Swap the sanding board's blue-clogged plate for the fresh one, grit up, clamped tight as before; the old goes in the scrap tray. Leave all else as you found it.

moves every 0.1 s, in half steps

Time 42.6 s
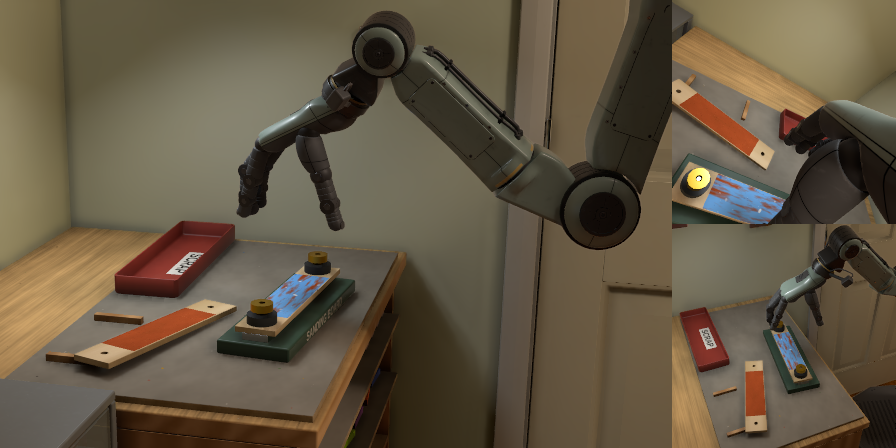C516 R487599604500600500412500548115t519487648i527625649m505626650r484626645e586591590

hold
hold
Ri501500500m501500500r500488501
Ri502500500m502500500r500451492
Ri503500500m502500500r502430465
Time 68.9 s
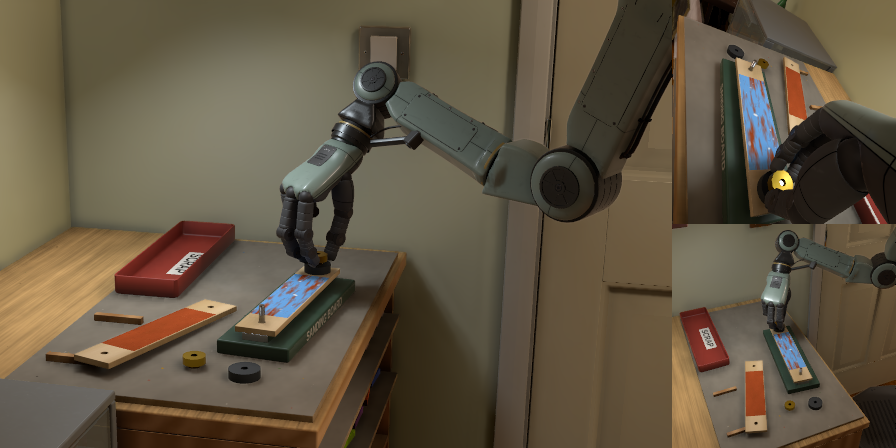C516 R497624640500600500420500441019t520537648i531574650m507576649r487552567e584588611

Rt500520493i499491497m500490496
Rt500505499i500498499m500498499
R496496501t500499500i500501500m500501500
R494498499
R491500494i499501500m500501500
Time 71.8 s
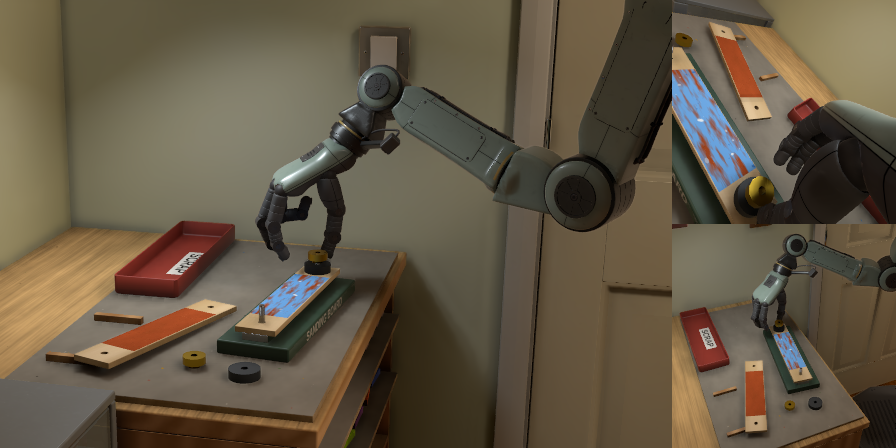C516 R489623645499600500401499486047t520521649i530587650m508587650r487549580e587590606

R443500488500512500500t497504500
R466498458502512499500t499504500
R498498441500512500500t501505500
R532500451500512500500t504502500
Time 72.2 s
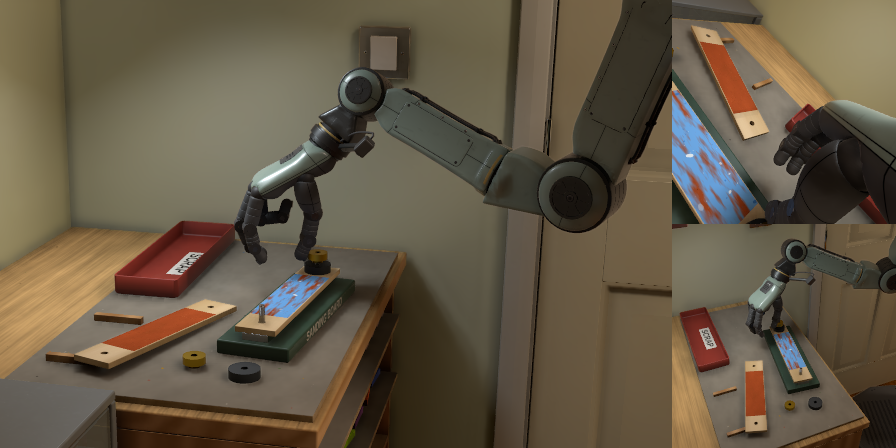C516 R483623638500600500400500493040t515528649i530587650m508587650r487549580e585590604

R557502478500512500500t504499500
R558502514500512500500t503495500
R541502545500512500500
R509502559500512500500t498494500
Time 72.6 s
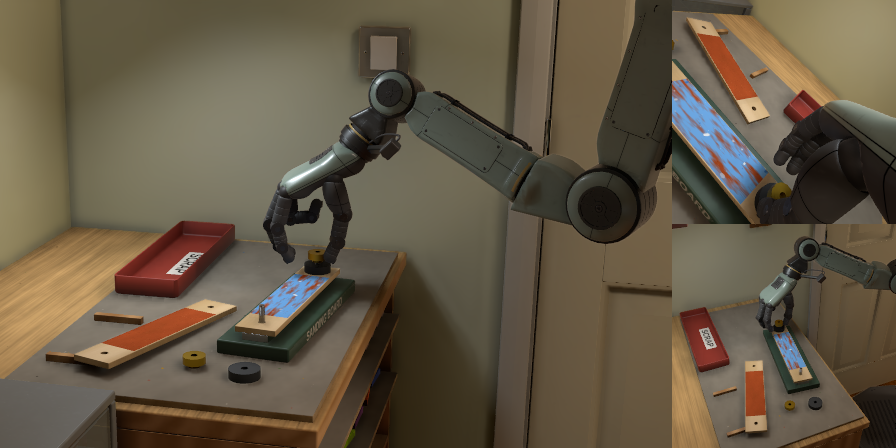C516 R493623640499600500400499503044t524524649i530587650m508587650r487549580e593592600

R479500558500512500500t495497500
R454500532499512498500t495502500
R442500501500510500500t496504500
R457498466502510499500t499506500
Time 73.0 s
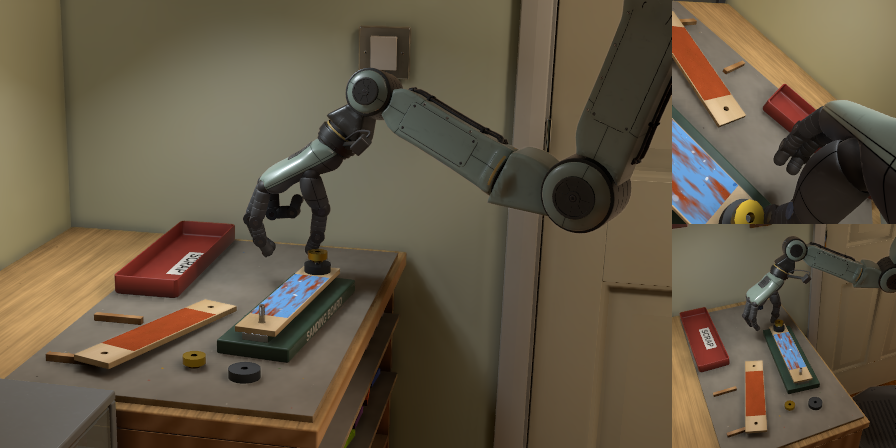C516 R484623645500600500401500511045t516523649i530587650m508587650r487549580e586590605

R485498443502512499500t501505500
R521500446501512502500t504503500
R553502468500512500500t504499500
R560502503500512500500t503496501
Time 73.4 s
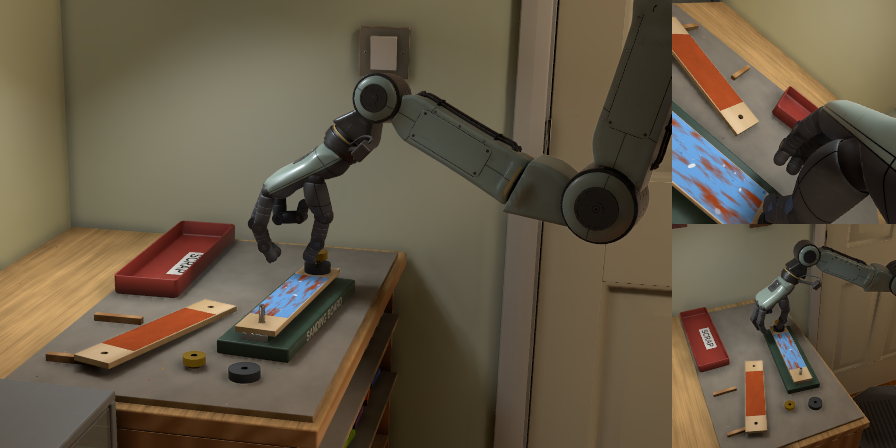C516 R489622636500600501402500520036t521531648i530587650m508587650r487549580e591592599

R552502530498512501500t500493501
R529502528t497493501
R510502515499502498500t494496500
hold
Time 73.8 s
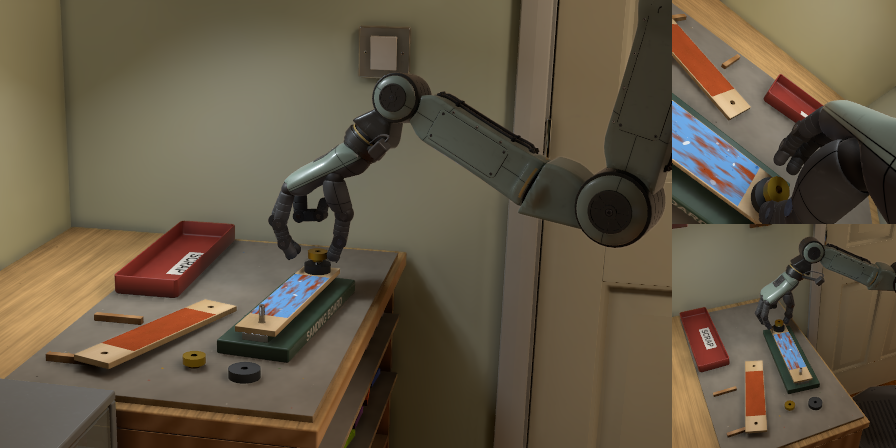C516 R494622641500600500403500524044t520524649i530587650m508587650r487549580e596593598

Rt498500500
R499500503t500502500
R495500525500508500500
R486500546500514500500
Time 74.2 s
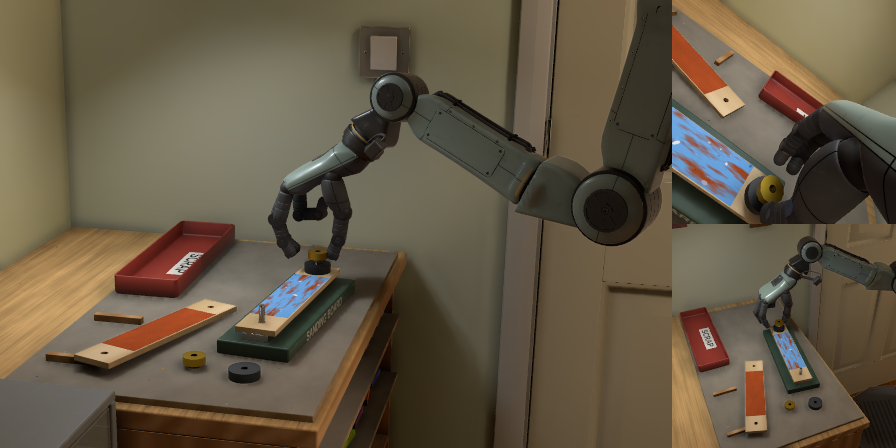C516 R494623643500600500404500527044t519524649i530587650m508587650r487549580e595593599

R464500539500516500500
R445500516500518500500t500503499
R449500479502518499500t501504499
R470500450503516501500t503504499
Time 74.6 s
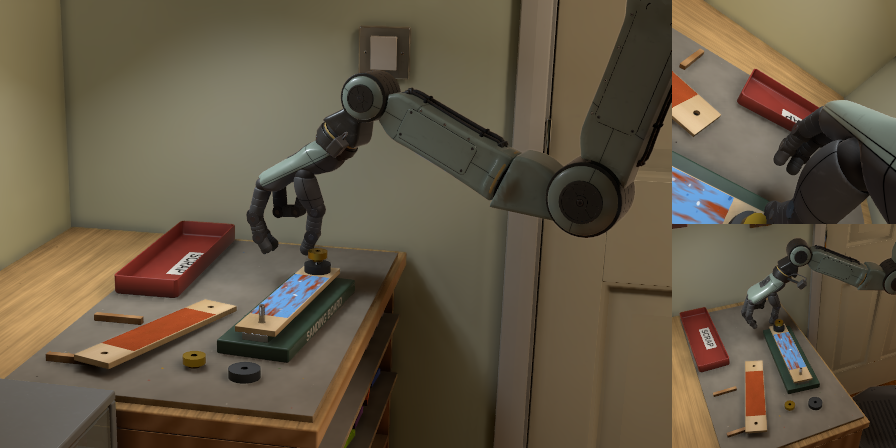C516 R484623647500600500408501539041t516527648i530587650m508587650r487549580e587591602

R508500444501516502500t504501500
R542500454501518502500t504498501
R557500488500518500500t502497501
R555502520500516500500t500496501
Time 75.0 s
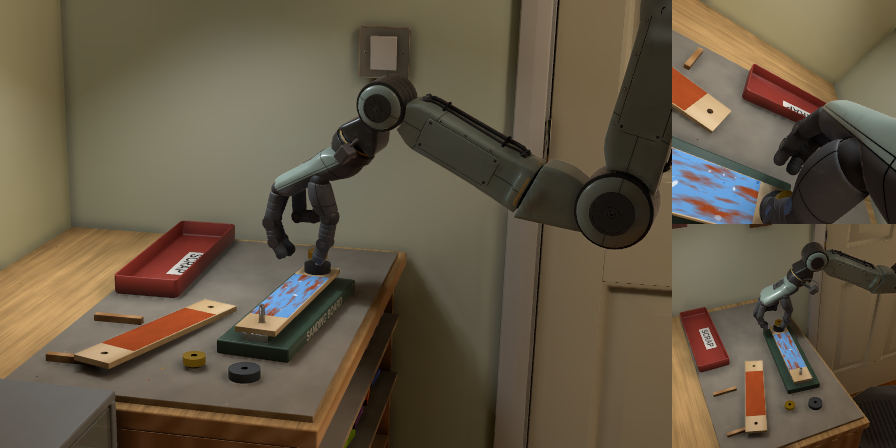C516 R492622639499600501415499552040t523527649i530587650m508587650r487549580e594593596

R534502547500516500500t498497500
R508502558499516498500
R476500550499516498500t497501500
R452500533500516500500
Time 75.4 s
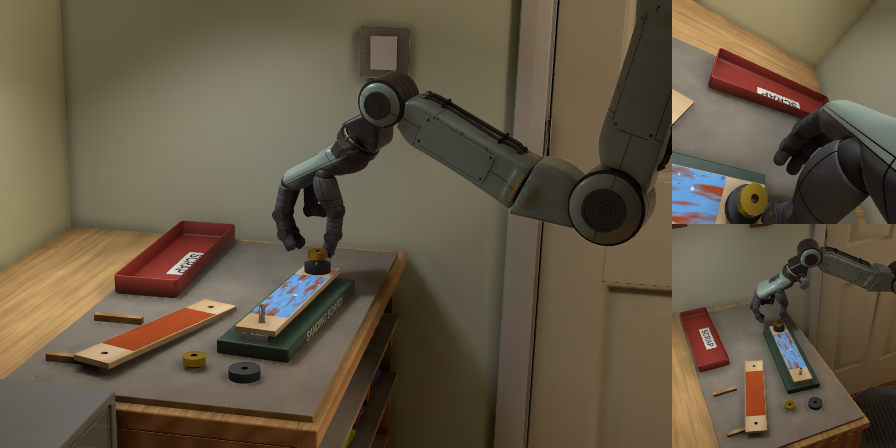C516 R492623650500600500422500562044t518524649i530587650m508587650r487549580e593592598

R447498497500518500500t500502500
R458498463500518500500t501501500
R489500445503516501500
R525500444503516501500t503499500i500499500m500499500
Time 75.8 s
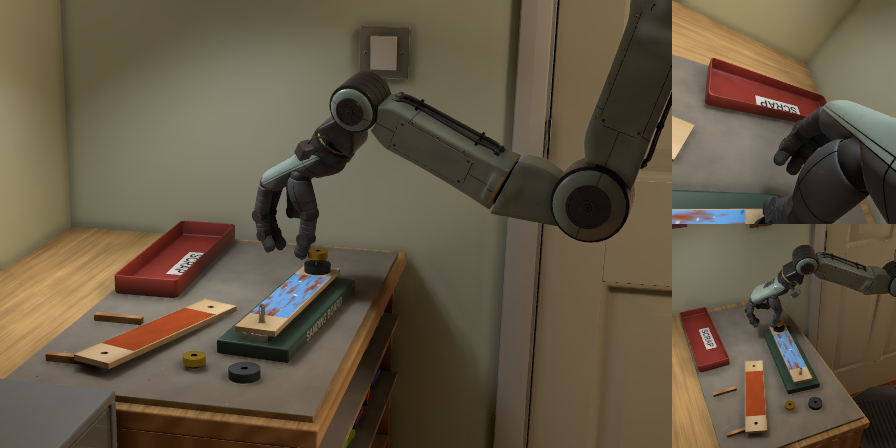C516 R486622643500600501430499572038t520529648i530587650m508587650r487549580e587591598

R556502462500510500500t500502500i500496500m500495500
R567500485t499503500i500493500m500492500
R545500498i500490500m500495500
Rt499496500i500496500m500495500
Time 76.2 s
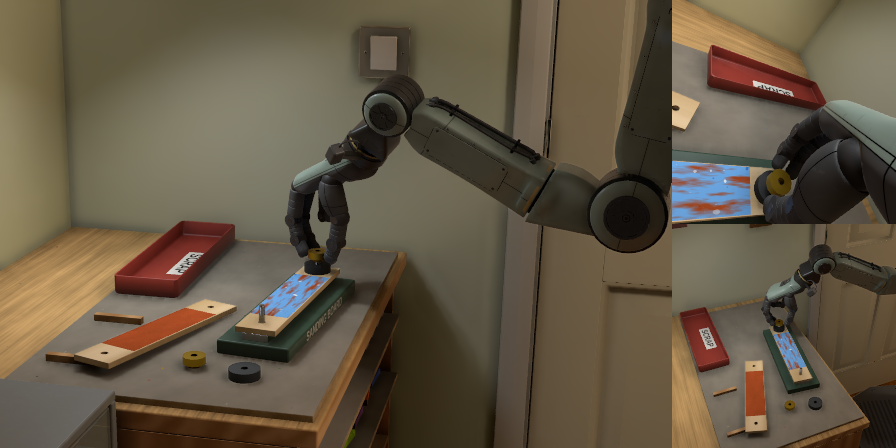C516 R497622640499600500433499574029t520531648i531578650m508580650r487549580e598593594

R499502498i500496500m500496500
R499502498499498498500t500503500i500499500m500499500
R502500499500484500500t501512498i500497499m500497498r500500497
R502498499500470500500t502519496i499494498m499494497r500500496
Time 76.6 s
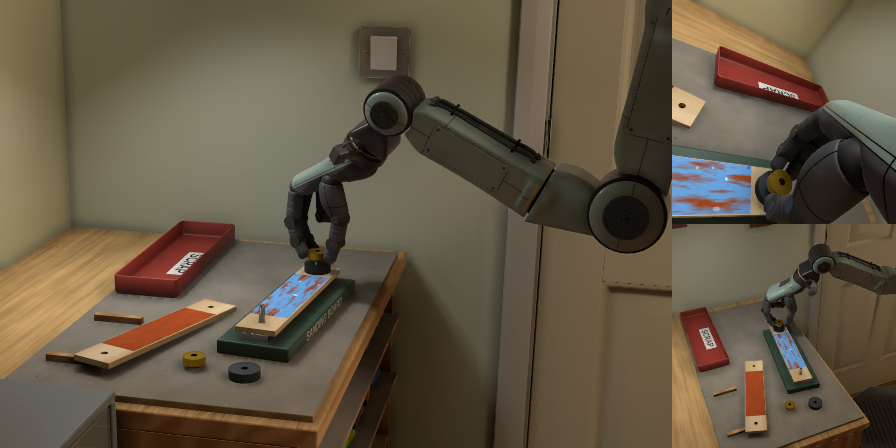C516 R497622640500600500427500568023t520535647i531577650m508578649r487549578e598593594

R500498500500464500500t501516496i499493498m499493497
R500498500500464500500t501514497i499492498m499491498r500500497
R500494500500464500500i499492498r500500497
R500490500500464500500t501514496i499491498m500491497r500500497
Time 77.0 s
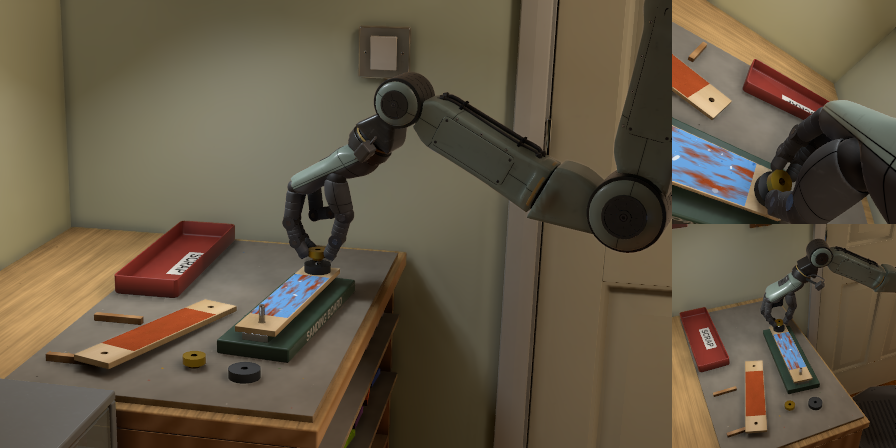C516 R496621640500600500411500545020t520537648i531576649m507577650r487549574e599593595

R500484500500468500500t501515496i499491498m500490497r500501497
R500482500500474500500t501516496i499491498r500501497
R500486500500484500500
Rt501515496i499493498m500492497r500501497
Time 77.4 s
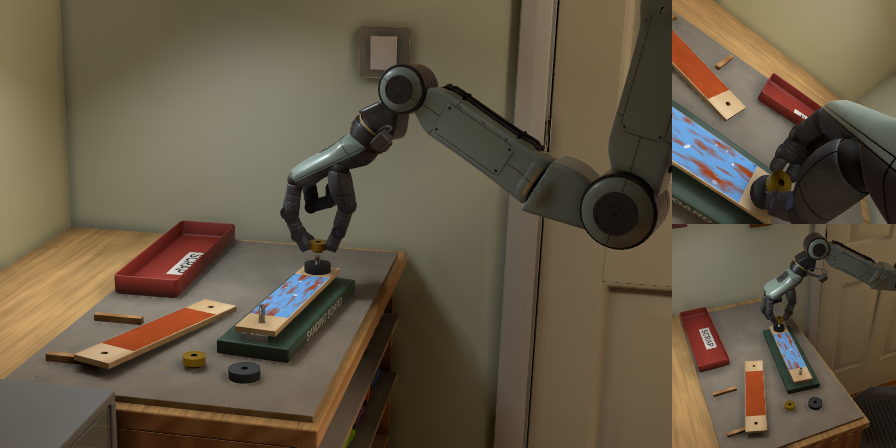C516 R496618640500600501404500529020t520536648i531575650m508576650r487550570e597593597

Rt501512496i499494498m500493497
Rt501509498i499496499m500494498r500501498
R498500501t500507498i499497499m500495498r500501498
R482500505m500496498
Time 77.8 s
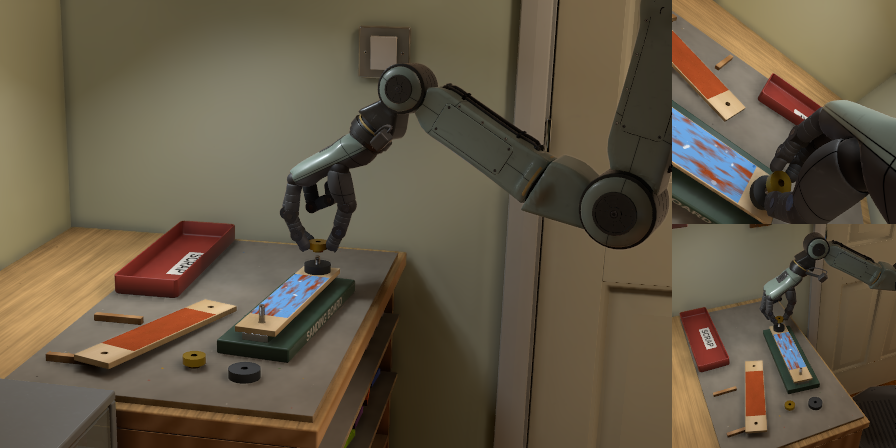C516 R496619640500600501405500530021t520535648i531575650m508576650r487551567e597593597

R460502513
R439506517
R425512522t501510498i499496499m500495499
R419526524t501512497i499495499m500494498
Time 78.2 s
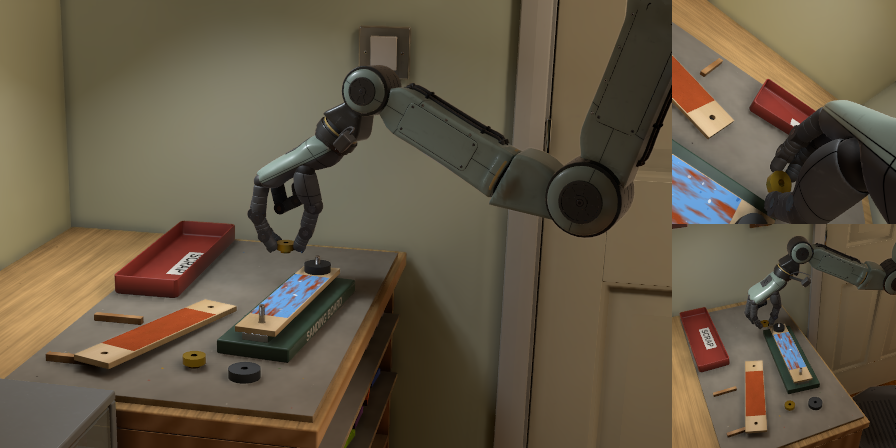C516 R482621644500600500405500530021t519535648i531575650m508576650r487551567e587591602

R423540522
R445552516499502503500t501511497
R471556508t501509498
R491548501i499496499
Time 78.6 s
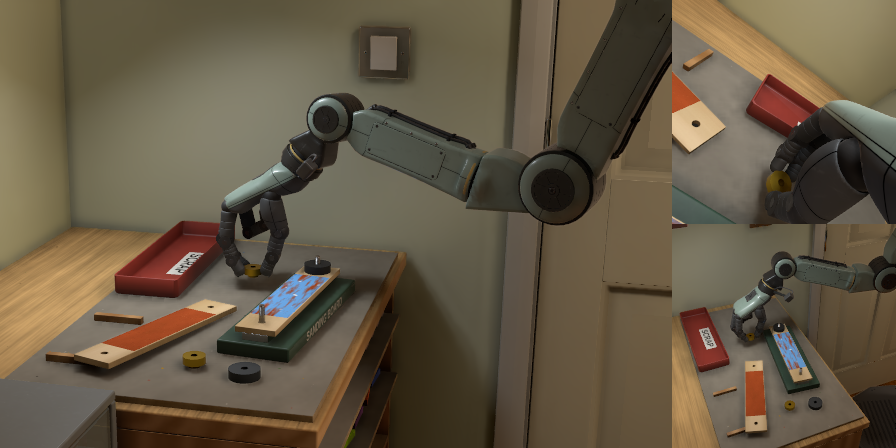C516 R471632647500600500405501531021t520536648i531575650m508576650r487551567e578588606

R500534500501500502500t500506499i500497499m500496499
R502520499t500502500i500499500m500499500
R500508500t500501500i500501500m500501500
Rt500500499
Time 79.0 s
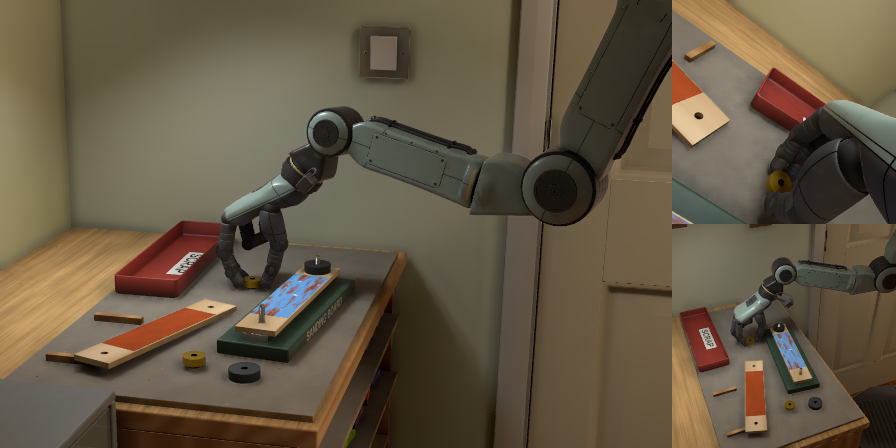C516 R471636647500600500405500531023t519535649i531576650m508577650r487551567e579588605

Ri500501500m500501500
Rt500499500i500501500m500501500
Rt500497500i500503500m500503500
Rt500492501i500508500m500508500r500499504
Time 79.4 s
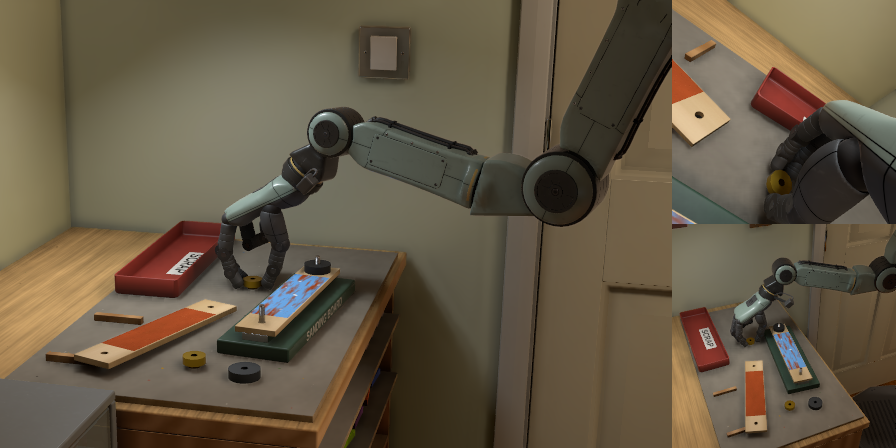C516 R472636647500600500405500531028t519532648i531578650m508580650r487551567e579588605

R500498500t500498501i500502500m500501500r500497507
R500482500t500497500i500504500m500502500r500497508
R502462499t500496500i500505500m500504500r500499507
R511442498t500492500i500508500m500508500r500500505
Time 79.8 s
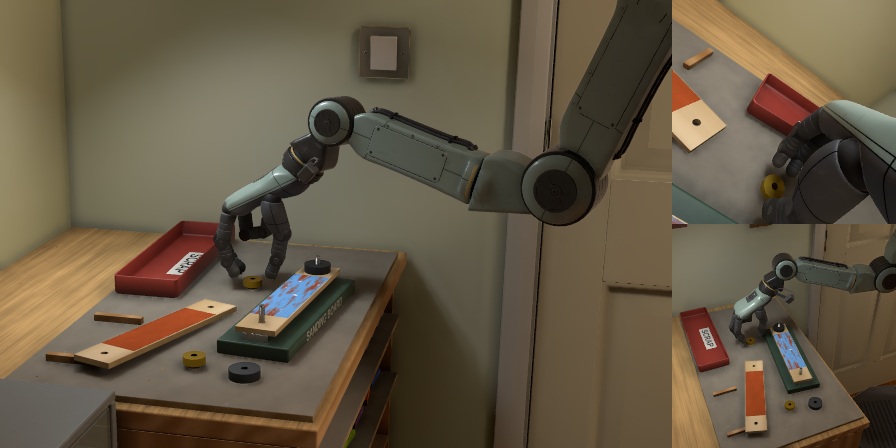C516 R472630647500600500405500531040t519527649i531585650m508585650r487548577e579588605

R526436492t500495500r500500504
R555442484
R581456476
R585474476
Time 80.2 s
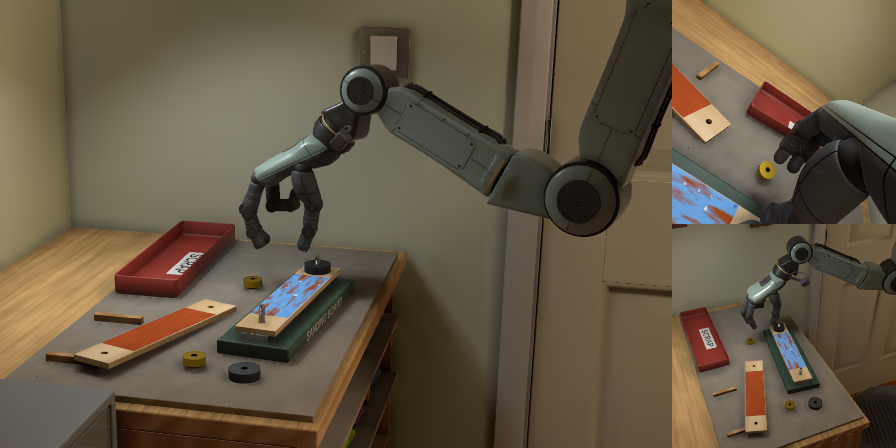C516 R485619643499600501405499531048t519523649i531589650m508590650r487548579e586590602

R575490478
R556502483
R539506490
R521506495
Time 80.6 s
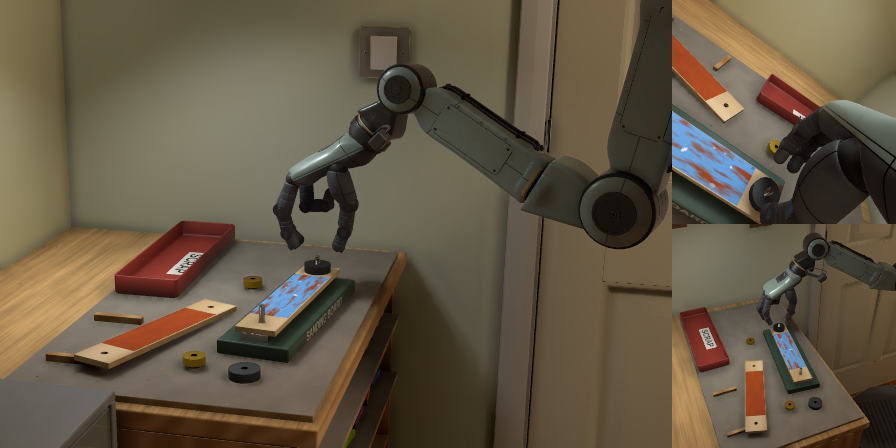C516 R496618640499600500405499531048t519523649i531589650m508590650r487548579e597593597

hold
hold
hold
R500516500
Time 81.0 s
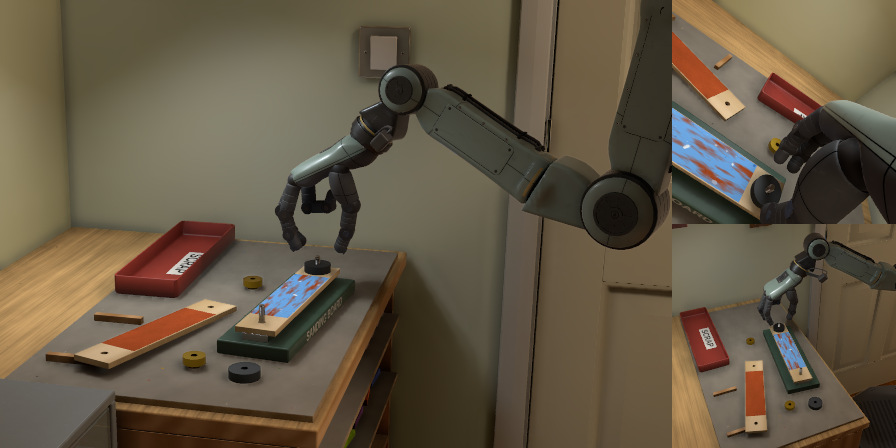C516 R496619640500600500405500531048t519523649i531589650m508590650r487548579e597593597

R500530500
R500534500
R498528501t500504500i500497500m500497500
R500520500t500507500i500494500m500494500
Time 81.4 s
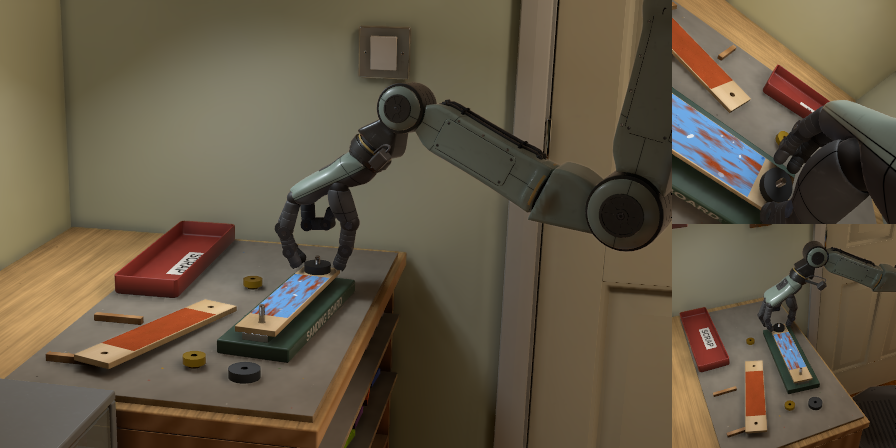C516 R496626640500600500405500531044t519525649i531588650m508588650r487548579e599593596

R500510500i500494500
Rt500505500i500495500m500494500
Rt500503499i500497499m500498499
Rt501505499m500498499r500501498
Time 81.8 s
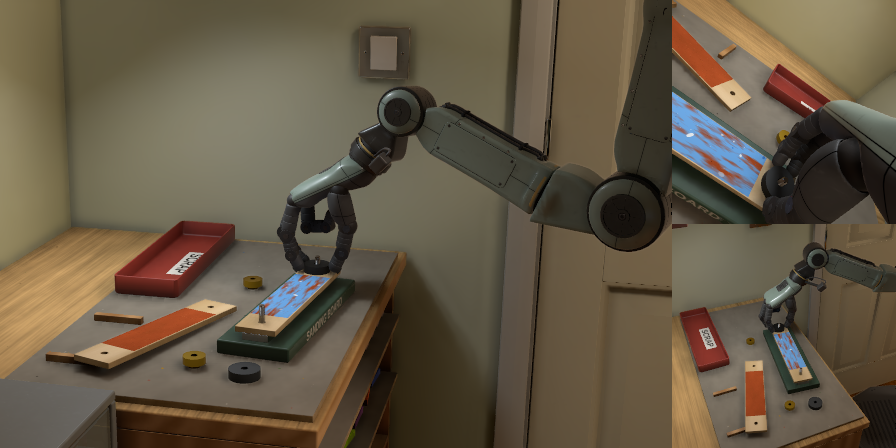C516 R496627640500600500405500531035t519530648i531584650m508583650r487548579e599593596

Rt501506499i499495499m500497499r500500497
Rt500507499i499494499m500496499r500500496
Rt500507499i499493499r500500497
Rt500508499m500496499r500501497
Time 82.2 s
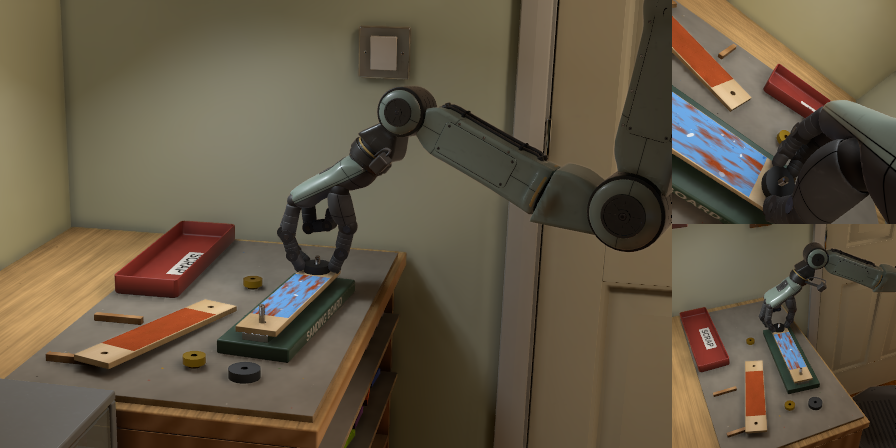C516 R496627640500600500405500531032t519531649i531582650m508582650r487549575e599593596

R500492500t501510498m500495499r500501497
R500482500t501511498i500494499m500494499r500501497
R500466500t501512497m500494498r500501497
R499456503t501510498m500495498r500501497
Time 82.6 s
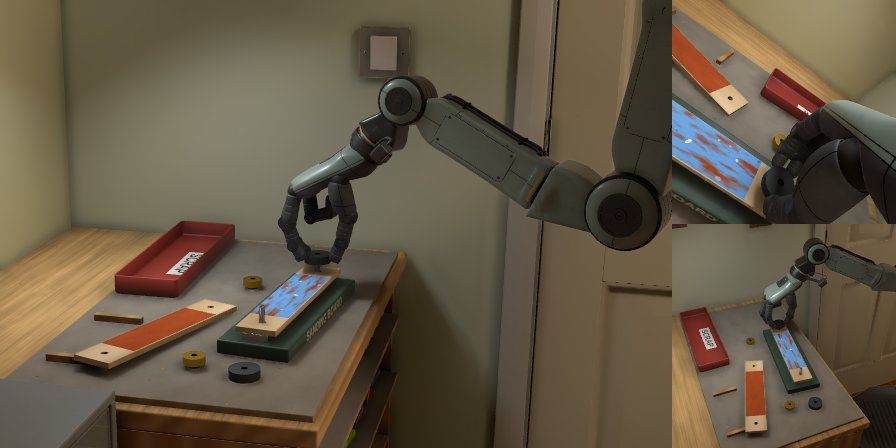C516 R497621640500600500405500531031t519531649i531581650m508582650r487550571e598593596

R503456522t500508498i499496499m500496498r500501497
R507466546t500506499i499497499m500497499
R512492570t500504499m500498499
R512516584i500498500r500500501
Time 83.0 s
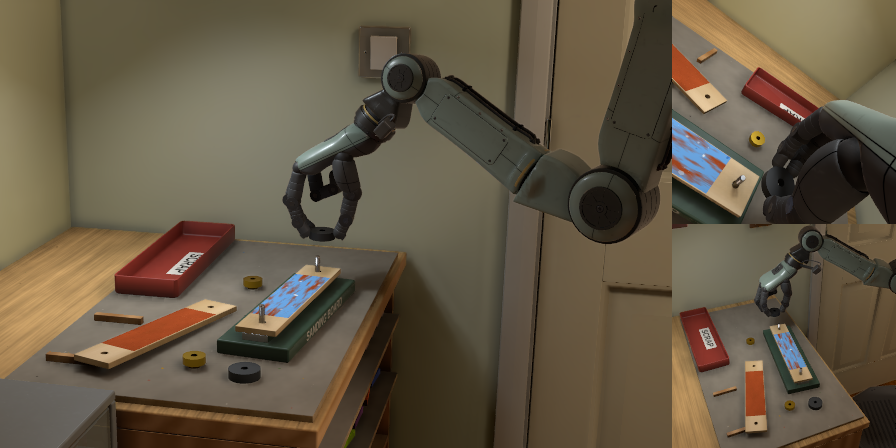C516 R498617652500600500405500530033t519530649i531581650m508582650r487551569e594592601

R513544576t501506499i500497500m500497500
R510560556t501509498i499496499m500496499
R505566533i499496499r500500499
R502560513t501507499
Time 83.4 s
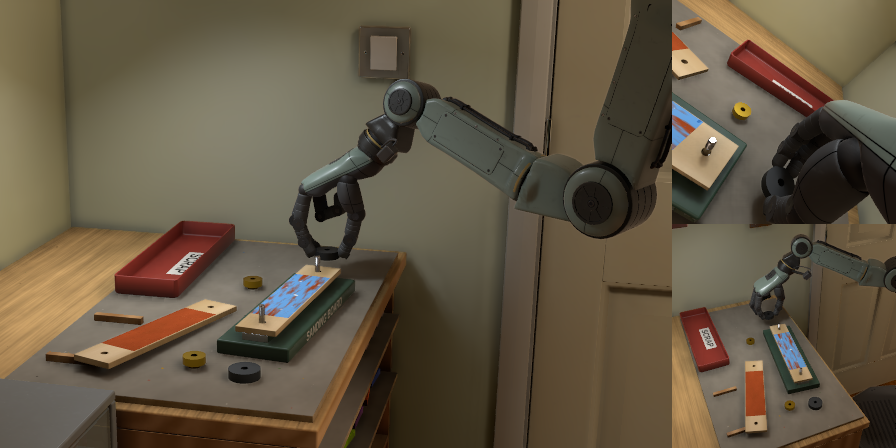C516 R500628662500600499405500530032t519531648i531581650m508582650r487551570e594592604

R501548502i500497499m500497499
R502536499t500505499m500498499
R502520499t500502500i500499500m500499500
Rt500500499i500501500m500501500
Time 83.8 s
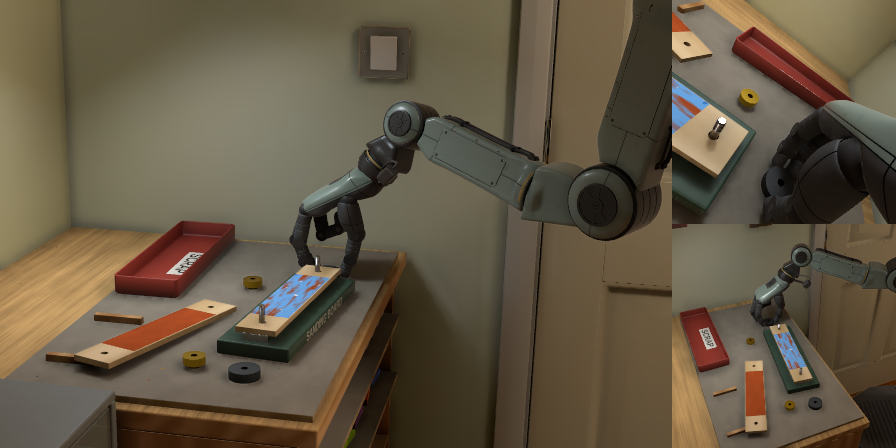C516 R500636663500600500405500531033t519530649i531582650m508582650r487551569e595592603

Rt500499500
Ri500501500m500501500
Rt500499500i500501500m500501500
Rt500497500i499503500m500503500
Rt500492500i499507500m500506500r500499504
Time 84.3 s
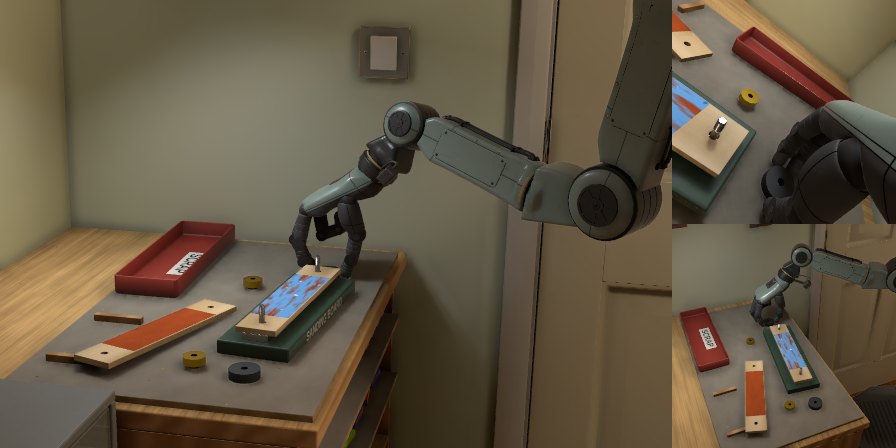C516 R500636663500600500405500531037t519529648i531584650m508585650r487551569e595592603

Rt500491500i500506500r500499506
R500496500t500495500i500501500m500501500r500499506
R498480501t500497500i500502500m500502500r500499505
R498460497t500496500i500505500m500505500r500499504
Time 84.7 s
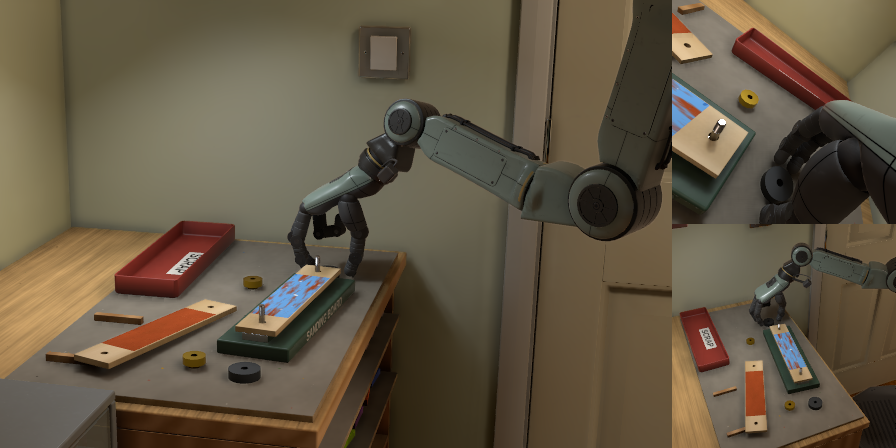C516 R500634663500600500405500531049t519521648i531589650m508589650r487549576e595592603

R495448486t500493500i500509500m500509500r500499504
R491444470t500492500i500509500m500509500
R485448443
R480458421
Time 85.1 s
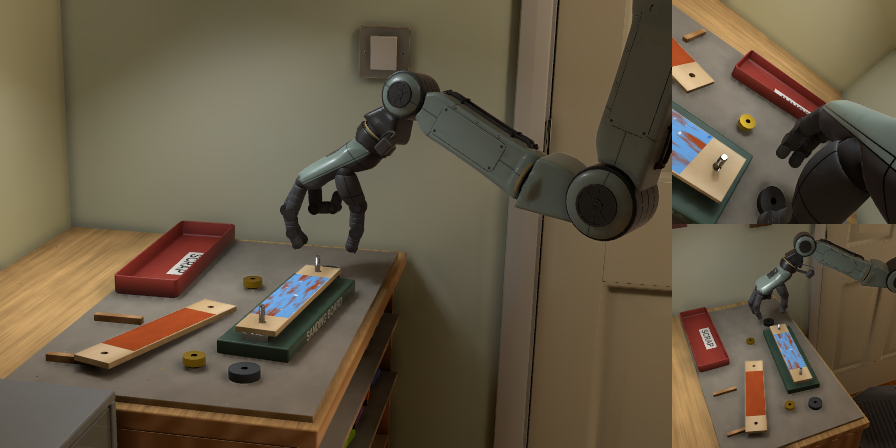C516 R498623656500600500405499531067t519513648i531599650m508599650r487548579e594592602

R478470411
R475480408
R474490406
R474494406
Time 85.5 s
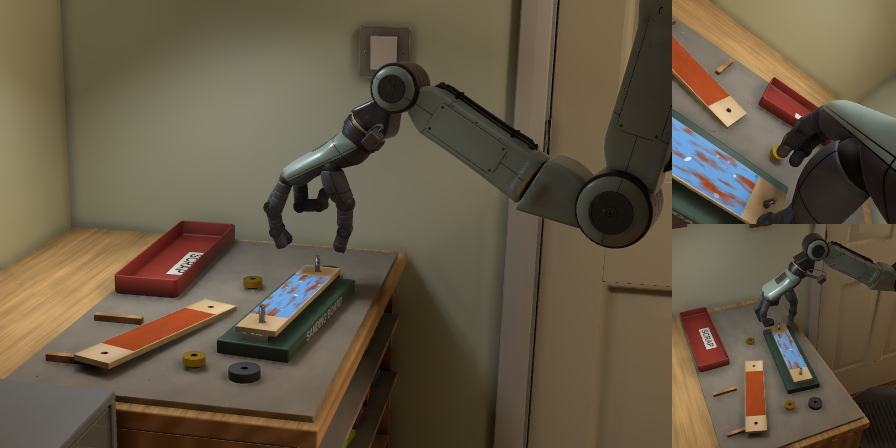C516 R493618635500600501405500531068t519512648i531600650m508600650r487548579e595593597

R474496406
R476498405
R476500405
R477500409
